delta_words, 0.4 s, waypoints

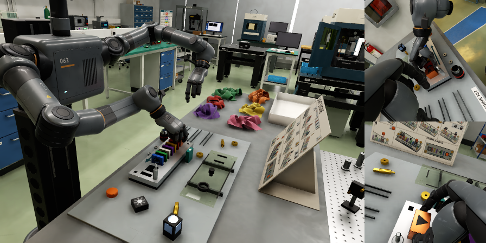R 15 480 916, 15 93 33, 85 4 -52, 20, tips 17 21 123, 26 71 124, 6 45 63, -14 43 57. L 71 357 1092, 0 100 0, 28 0 96, 35, tips 17 -11 123, 27 -81 125, 6 -44 75, -13 -40 66. Base. Camera 545, 3 40 92, 100 -7 0

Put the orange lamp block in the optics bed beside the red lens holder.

R down 1 tipaway 0 open 5t500497500i500504500m500500500r500499501 L right 0 close 1t500500500i500500500m500500499r500499499 B500500500
